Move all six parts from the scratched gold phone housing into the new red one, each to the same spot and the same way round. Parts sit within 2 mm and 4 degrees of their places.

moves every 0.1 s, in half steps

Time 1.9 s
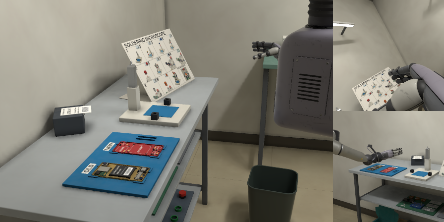C522 R577578576402506520518474595080t513490603i518589604m503590605r489590602e660549499

R498498498
B500503506
B501509520
B502515532
R490498496 B503516533
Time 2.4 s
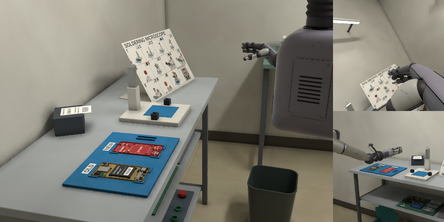C522 R568578573401506515513474596080t513490603i518589604m503590605r489590602e654549500

B502511522
hold
hold
hold
hold
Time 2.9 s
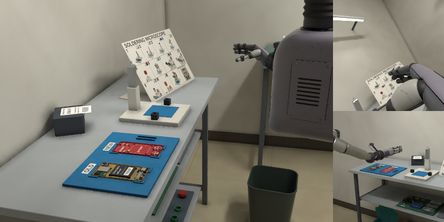C522 R560579571401506511510474596080t513490603i518589604m503590605r489590602e649549500

hold
hold
hold
hold
hold
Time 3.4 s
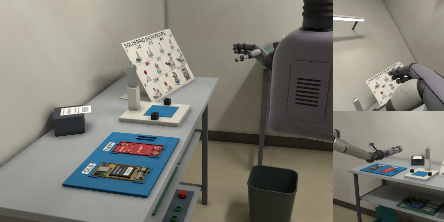C522 R559578570401506511509474596080t513490603i518589604m503590605r489590602e649549500

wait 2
Ri499500500m500493500r500498500
Ri497500500m500474495r500479500
Ri496500500m501456478r501454487
Ri496500500m502458461r502451465
Rm501476464r502469455
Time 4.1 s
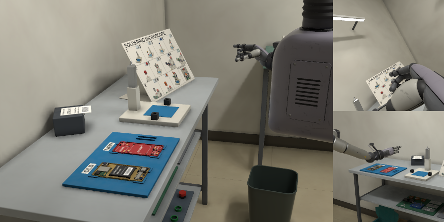C522 R559578570401506511509474596064t513490603i514589604m504545583r490544588e649549500

Rm501492480r501491470
Rm500498493r501499487
Rm500499498r500499496
R494498498t500504501i500493501
R484496500498500504500t500509500i500485494
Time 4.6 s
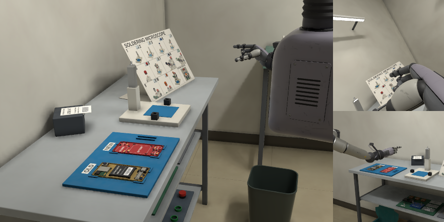C522 R559578570401506511509474596058t513490604i513587604m505536563r492534556e649549500

R466494501494498510500t500511495i500486490
R434490504489496520500t500512490i500496494
R406488503483494528500t500505494i500499495
R382486501477494533500t500504495i500500499
R372486496473494533500t500506500i501493498m500500499r500501499
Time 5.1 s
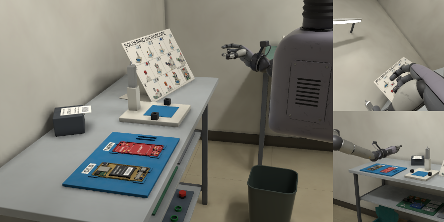C522 R544576571401491508510485598037t513505596i513573595m505536563r491533556e642554511

R366486488473494529500t500501498i500500499m500501500
R367488482471494523500
R367490474470494517500
R371492466470494513500r500500501
R373496458470496507500m500499500
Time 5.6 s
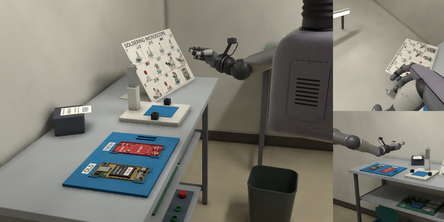C522 R515573566403475508505509599036t513506594i513573594m505537562r491534555e622556528

R377500449472496503500
R380502439474494497500
R386504431476494493500
R392506425478494487500e398494519
R398508417480494483500
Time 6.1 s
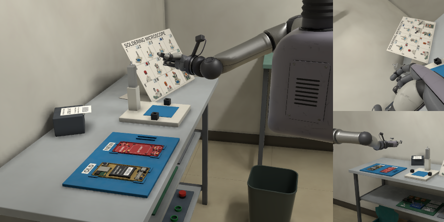C522 R488574553403479508502529596036t513506594i513573594m505536562r491534556e598554536

R405514409481494479500
R413516402483494474500
R421518396487494468500
R431520390491494466500
R443524384497492462500
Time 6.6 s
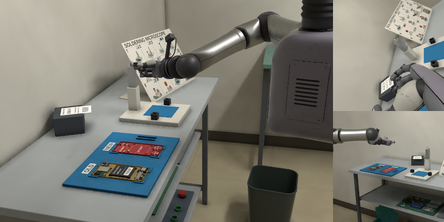C522 R469578531400500505505540592036t513506594i513573594m505536562r491534556e575550536

R455526381501492458500
R469528385505494456500e409482469
R481530388507496456500
R493530396511496456500
R503530404513496456500
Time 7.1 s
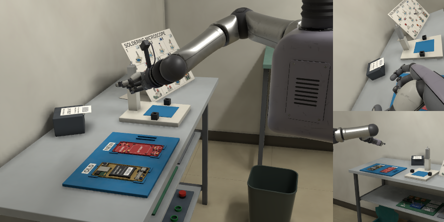C522 R462586506406533502513533593036t513506594i513573594m505536562r491534556e554546528

R514526414517498458500
R520526421519500457500
R524522433519500461500
R526518445517500468500
R521512463513500478500
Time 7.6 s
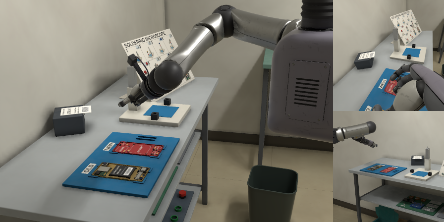C522 R467593490420559508520515597036t513506594i513573594m505536562r491534556e541543518

R513508478508500486500
R508504490504500492500
hold
hold
R500498498
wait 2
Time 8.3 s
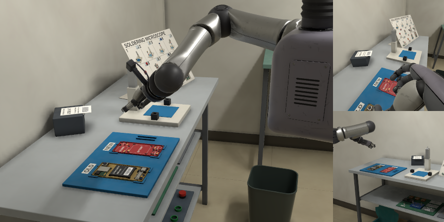C522 R469594487424564510521510597036t513506594i513573594m505536562r491534556e538542516

hold
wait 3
R500506496e500514500
R500522496e500528500
R500540498e500544500
R500552498e498552498
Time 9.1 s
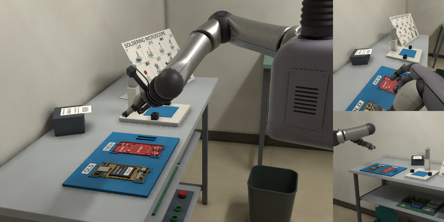C522 R469599487424564510521510597036t513506594i513573594m505536562r491534556e538547516

R500564498e498560500
R502560498e498558500
R502550498e500550500
R502546498e500546500
R500546498e500546500
